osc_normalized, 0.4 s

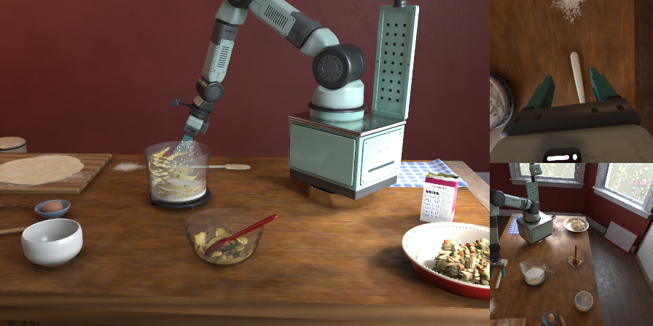R 212 -505 837, 32 -28 -91, -67 -75 -1, 69. Camera 1091 842 1324, -62 -72 -32, -76 65 0

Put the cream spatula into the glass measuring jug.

[0.002, -0.051, -0.166, -0.009, -0.009, 0.042, -0.47]
